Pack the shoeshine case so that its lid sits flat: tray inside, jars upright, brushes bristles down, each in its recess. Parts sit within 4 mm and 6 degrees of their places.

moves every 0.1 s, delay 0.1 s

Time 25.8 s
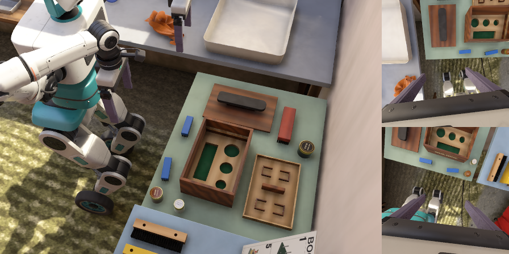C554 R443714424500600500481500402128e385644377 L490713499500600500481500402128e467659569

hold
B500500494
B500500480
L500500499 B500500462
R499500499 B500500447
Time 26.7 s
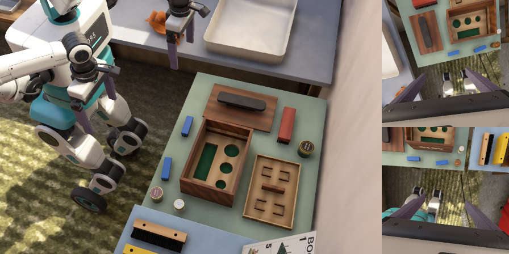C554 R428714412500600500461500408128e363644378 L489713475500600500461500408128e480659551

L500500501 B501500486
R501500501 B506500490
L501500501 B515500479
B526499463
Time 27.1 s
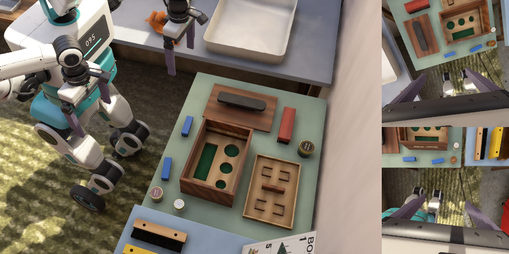C554 R424714409500600500456500410128e356644379 L489713469500600500456500410128e484659544

L501501498 B535498449
R500501498 B542498439
L500500499 B547497432
L500500499 B549497429
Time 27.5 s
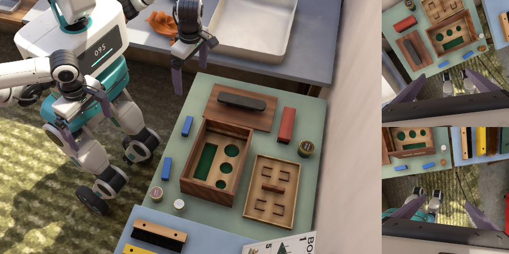C554 R424714393500600500440500420128e351644376 L499713439500600500440500420128e509659513

B548497429
B544497433
B539497441
B533498452
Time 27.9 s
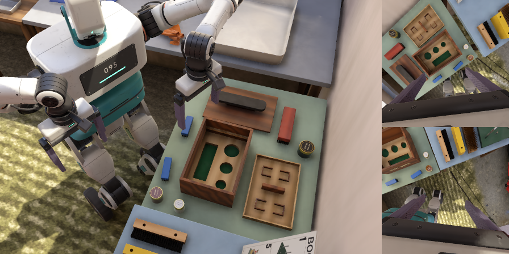C554 R421715377500600500427500432128e346644374 L503713409500600500427500432128e524659484

B524499465
B513500480
R500499502 L500499502
L500499503
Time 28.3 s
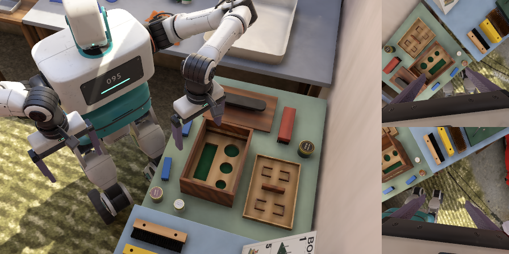C554 R418715370500600500421500439128e343644374 L503713394500600500421500439128e532659463

hold
hold
hold
hold
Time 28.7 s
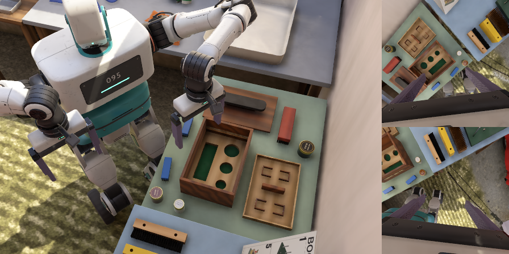C554 R418714370500600500421500439128e343644374 L503713395500600500421500439128e532659464

L496504499500502500460
L492509497499504499460
L484518494498507499460
L477526492498510499500
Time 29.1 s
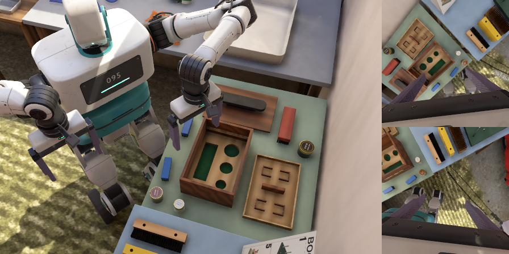C554 R418714370500600500421500439128e343644374 L500716394501600499418500442128e532659463

L469535489497514498460
L464542486496517498470e494511477
L462547486496518499500e492512475
L462549486496517499500
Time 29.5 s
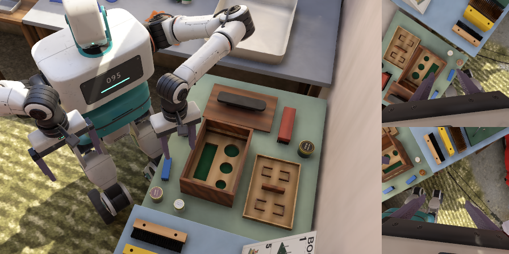C554 R418714370500600500421500439128e343644374 L486732389503600494408500461070e530663455

L464550487496516499500
L466552487496515500500
L470554489496513500500
L476555491496511500500e489524477
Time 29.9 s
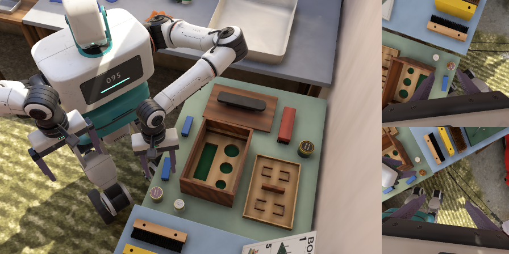C554 R418714370500600500421500439128e343644374 L471755384502599488401500484070e525671442

L486550495
L495542498499502500500
L500532499
L501524500
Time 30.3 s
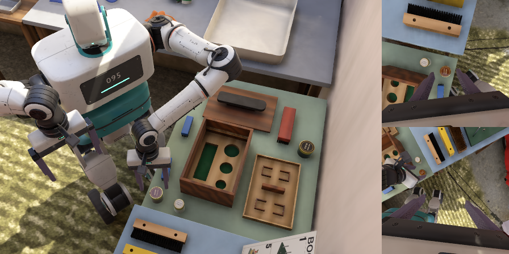C554 R418714370500600500421500439128e343644374 L466775382502599486400500493070e521681434

L501515500
L501509500
L500504500
hold
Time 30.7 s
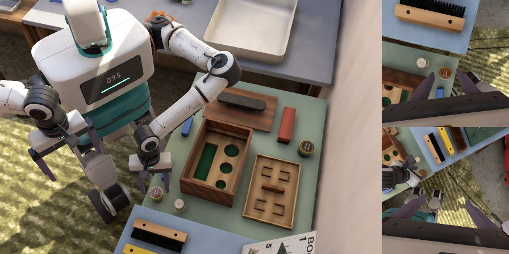C554 R418714370500600500421500439128e343644374 L466781382501599485400500492070e521686432

hold
hold
L501506500
L501512500
L501514500
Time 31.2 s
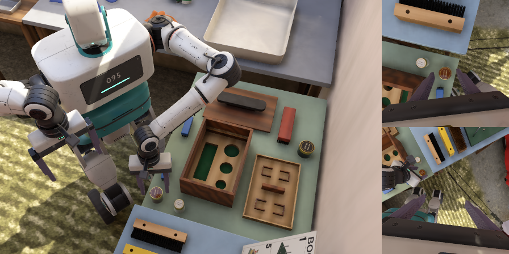C554 R418714370500600500421500439128e343644374 L466782382501599485400500492070e521686432

L500513500
L500511500
L500509500500501501460
L500507500500501501460
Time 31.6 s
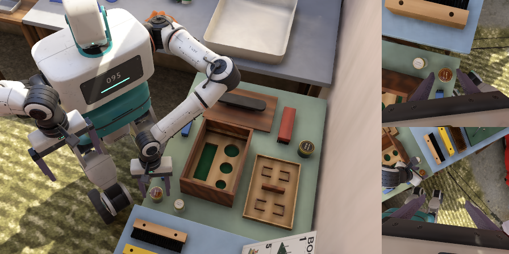C554 R418714370500600500421500439128e343644374 L466788382501599485400500492070e521690431

L500505500500500500460
L500503500500500500460
L500502500500500500460
L500502500500500500490
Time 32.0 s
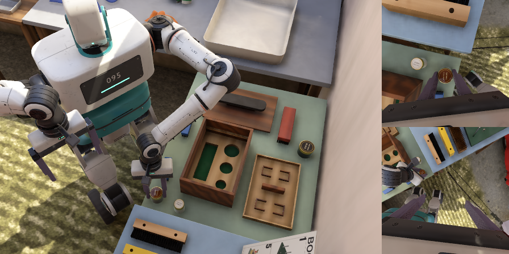C554 R418714370500600500421500439128e343644374 L466790382501599485400500493045e521691431

L500502500500500500490
L500502500500500500490
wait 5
L500496500
L500489500
L500476500
L502464501500499500500
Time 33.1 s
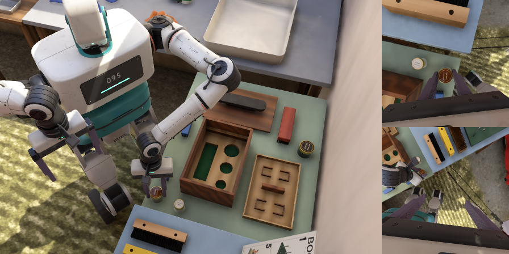C554 R418715370500600500421500439128e343644374 L466788382500599485400499493045e521690432

L511455504500497500500e508471515
L521451509500494500500
L533454515500490500500
L544462519501487500500
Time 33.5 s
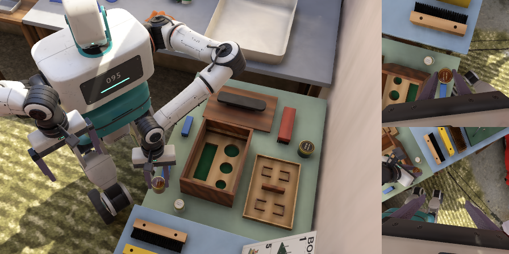C554 R418714370500600500421500439128e343644374 L471770384501599485401499488045e526679438

L551471522501485500500
L554478523500483500500
L556485524500483499500e521495548
L558490525501483499500e518498548
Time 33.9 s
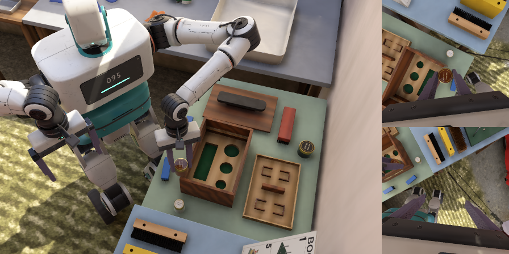C554 R418715370500600500421500439128e343644374 L492756393504599485406499467045e537673458

L557496525501483500500e515504545
L555502524501483500500e513508542
L547507520500485499500e509509533
L537510515500489499500e506509524
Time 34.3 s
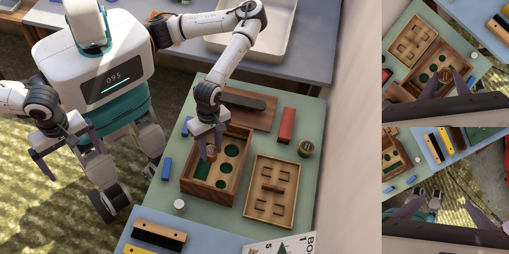C554 R418714370500600500421500439128e343644374 L516754403507599487417499444045e544675478

L525513510500493499500
L515515507500495500500
L507512503
L502508501
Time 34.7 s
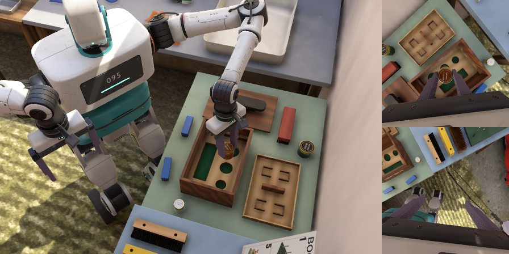C554 R418714370500600500421500439128e343644374 L528760409509599488425499434045e547679487

hold
L499501500
hold
hold
L500508500501500499500
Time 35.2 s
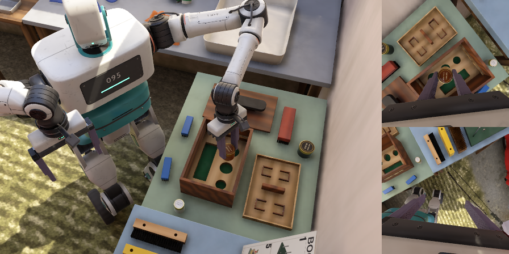C554 R418714370500600500421500439128e343644374 L529762409509599488425499434045e547680486

L500518500
L500528500
L500532500
L500533500e502511494
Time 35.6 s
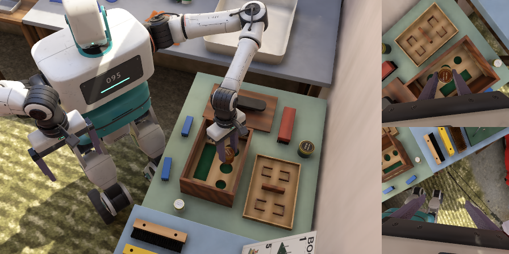C554 R418714370500600500421500439128e343644374 L529769409510599489425500434045e547682484

L500529500e501509493
L500523500
L500518500
L500514500
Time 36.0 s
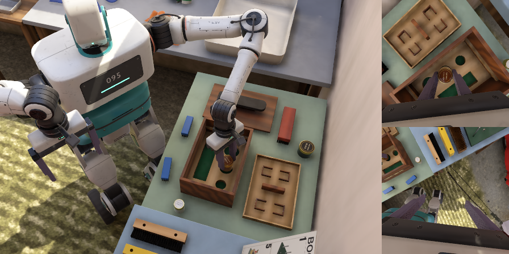C554 R418714370500600500421500439128e343644374 L529781409510599489425500434045e548687481

L500511501
L500508500
L500506500
L500504500
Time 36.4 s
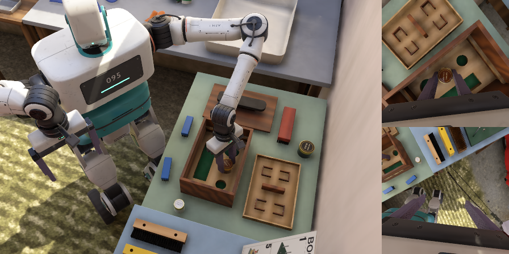C554 R418714370500600500421500439128e343644374 L529787409510599489425500434045e548690480

hold
hold
L500502500500500500510
L500502500500500500509
hold
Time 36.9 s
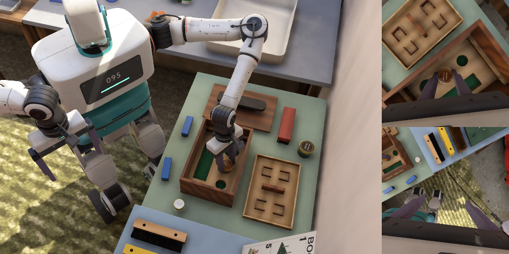C554 R418714370500600500421500439128e343644374 L529787409510599489425500434045e548690480

L500501500
L500498500
L500494500
L500488500
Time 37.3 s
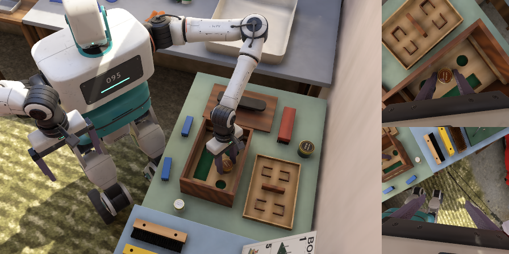C554 R418714370500600500421500439128e343644374 L529787409510599489425500434054e548690480

L500477500
L500467500
L501460500e497481508
L503459501500499500526
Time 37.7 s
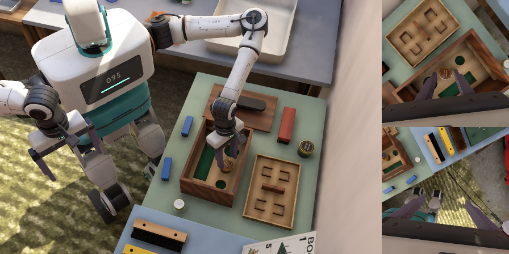C554 R418715370500600500421500439128e343644374 L529774409510599488425500434054e547684483

L513467504501494500500
L526478507501488500500
L541489510500482500500
L550497513500478500500
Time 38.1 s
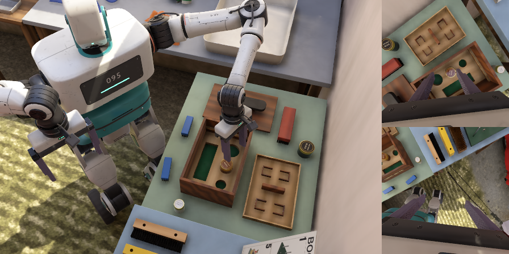C554 R418714370500600500421500439128e343644374 L537763411511599490434500425079e547681488

L555502515500476500500e501505514
L556505515500475500500e501505510
L556508515500475499500e501505505
L556511516501476499500e501506500
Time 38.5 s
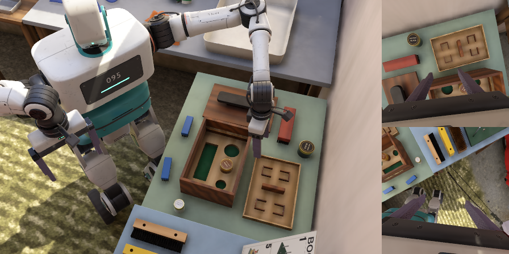C554 R418714370500600500421500439128e343644374 L560764417513599494465499406080e548683494

L556513515500476499500e501506497
L555515515500476499500
L553516514500476499500
L550517513500478499500
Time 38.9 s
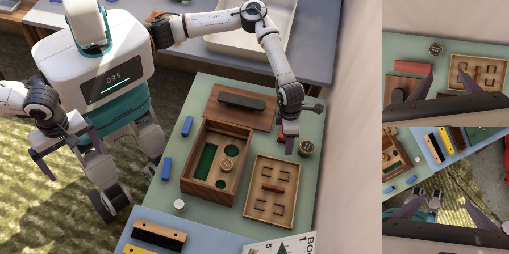C554 R418714370500600500421500439128e343644374 L585770424514599500501500400080e548686493

L542517511500481499500
L534516508500485499500
L525514505500489499500
L517513503500493499500
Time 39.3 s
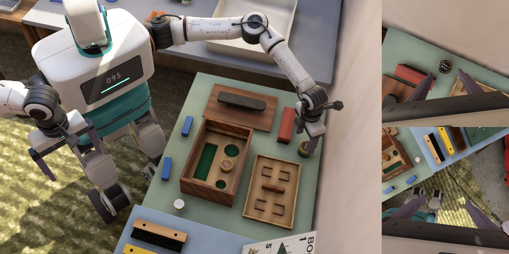C554 R418714370500600500421500439128e343644374 L602777429514599504528500404080e549692485

L509510502500496499500
L504507501
hold
L500501499
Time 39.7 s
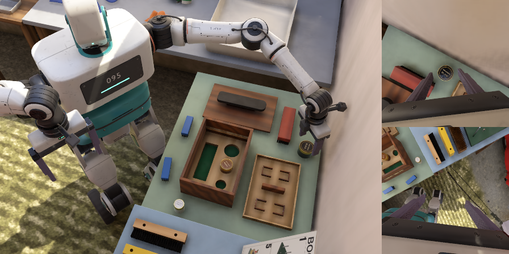C554 R418714370500600500421500439128e343644374 L605781429514599505533500406080e549695481

hold
hold
L500506500
L500512501
L500514500
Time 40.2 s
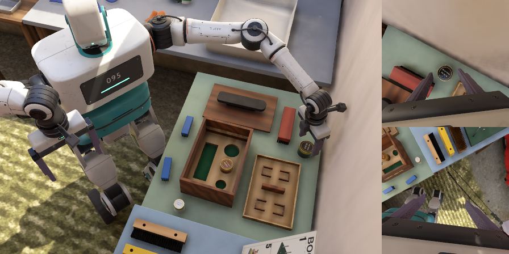C554 R418714370500600500421500439128e343644374 L605782429514599505533500406080e549696481

L500513500499500500500
L499512500
L500509500500500500460
L500507500500500500460
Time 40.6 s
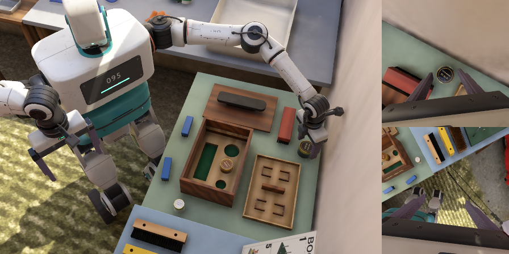C554 R418714370500600500421500439128e343644374 L605788429514599504533500406080e549698480

L500505500500500500460
L500503500500500500460
L500502500500500500490
L500502500500500500490
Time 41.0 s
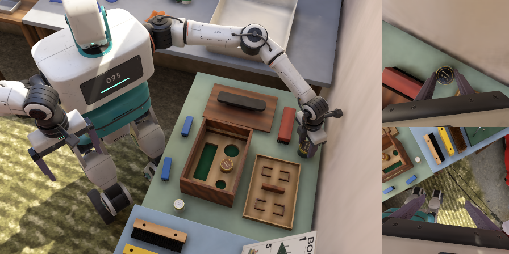C554 R418714370500600500421500439128e343644374 L605790429514599505533500406055e549699480

L500502500500500500490
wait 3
L500496500
L498489500
L489477500
L477470500500499500500e500475520
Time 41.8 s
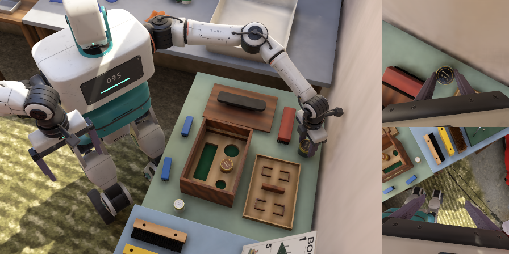C554 R418715370500600500421500439128e343644374 L604787429514599505533500406055e549698481

L463465499500498500500e499474526
L451465499500497501500e498478528
L445467498500497501500e497482524
L441470499501497501500e496483519
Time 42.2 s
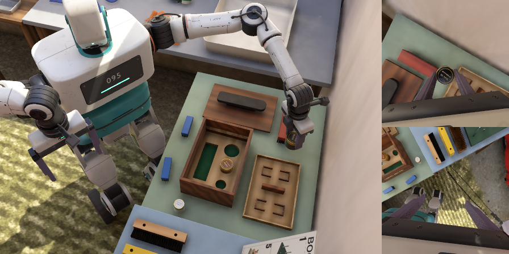C554 R418714370500600500421500439128e343644374 L584771429514599504536499407055e548686494

L439473499501496501500
L438475499501496501500
L438479499501497501500
L439483498500497501500
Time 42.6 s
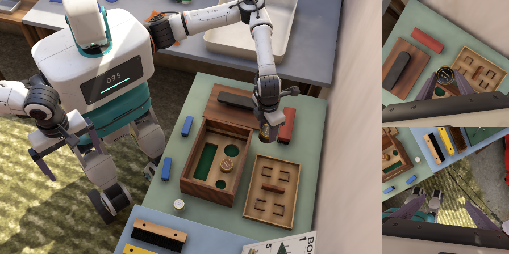C554 R418714370500600500421500439128e343644374 L561761428515599506540499409055e547682498

L445490499500497501500
L454496499500497501500
L467504499e499494490
L478509499
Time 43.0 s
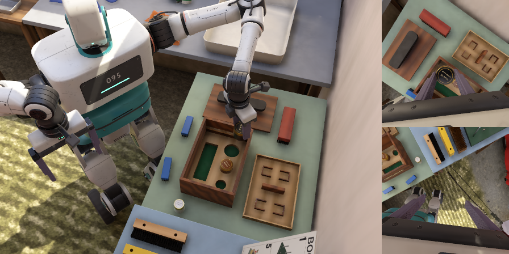C554 R418714370500600500421500439128e343644374 L538758428514599506544499410055e546678496

L489510499
L496508500
L499504500
hold
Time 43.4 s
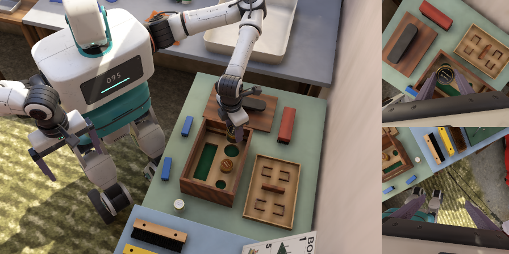C554 R418714370500600500421500439128e343644374 L535761428513599506544499410055e546679494

L500500500
hold
L500501500
L500508500501499500500
L501517500
L501527500
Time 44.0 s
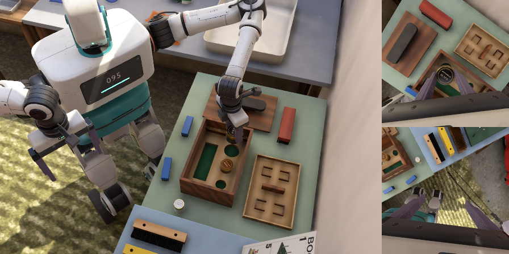C554 R418714370500600500421500439128e343644374 L535763428513599507545500411055e546679494

L500533500
L500533500
L500529500
L500523500
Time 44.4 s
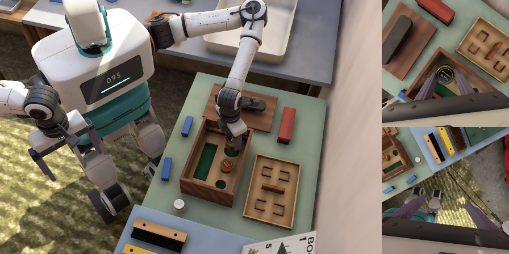C554 R418714370500600500421500439128e343644374 L535776428513599507545500411055e548684490

L499518500e502513497
L500513500
L500510500
L500508500
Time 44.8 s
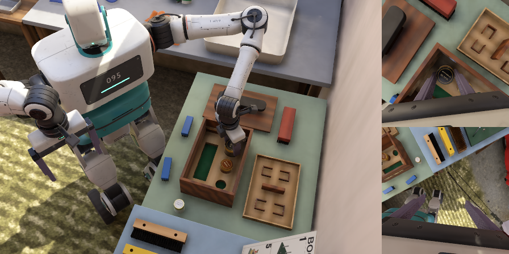C554 R418714370500600500421500439128e343644374 L535785428513599507545500411055e549689489

L500507500
hold
hold
hold
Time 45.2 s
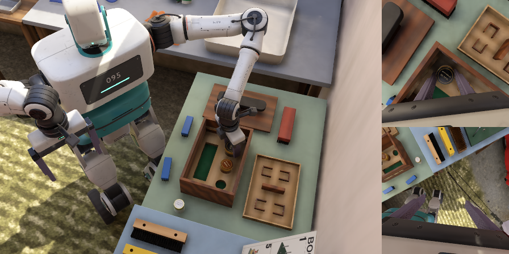C554 R418714370500600500421500439128e343644374 L535787428513599507545500411055e549690488

L500502500500500500510
L500502500500500500509
hold
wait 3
L500496500
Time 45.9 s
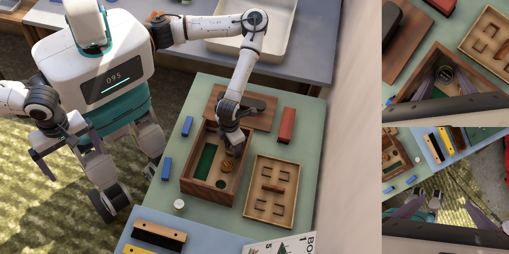C554 R418715370500600500421500439128e343644374 L535788428513599507545500411064e549691488

L500492500
L500483500
L500473500
L500464500
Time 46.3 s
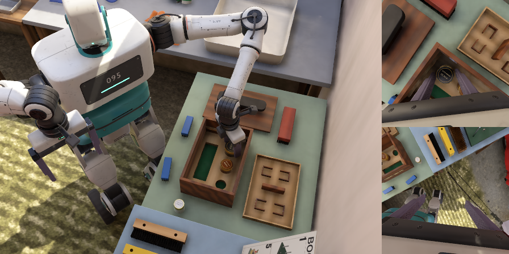C554 R418714370500600500421500439128e343644374 L535784428513599507545500411064e549689489

L500460500
L506464503500498501508
L515473508500494501500
L527484515500489500500e497496520
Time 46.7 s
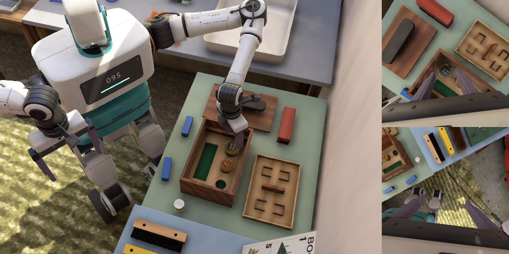C554 R418714370500600500421500439128e343644374 L536768428513599507546500411064e548684494

L539493521501484500500
L547500525501481500500
L550505527500479499500
L551509528500479499500
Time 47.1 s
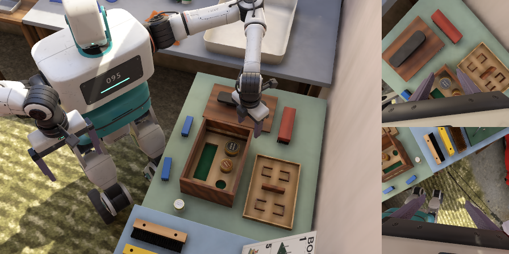C554 R418714370500600500421500439128e343644374 L551764437510599510564501423072e547685504

L551512527500479499500
L550515526501480499500
L548518525501481499500e500505502
L542520523500483499500e501503498
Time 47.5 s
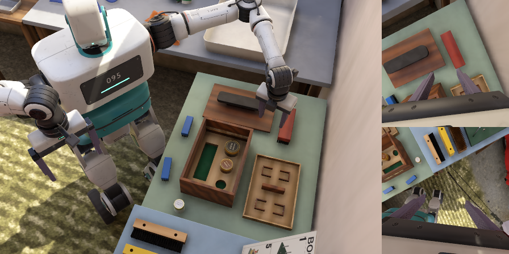C554 R418714370500600500421500439128e343644374 L573769448507599513585501447072e546690511

L534519518500486499500
L524518512500490499500
L516517507500494499500
L509514504500497499500
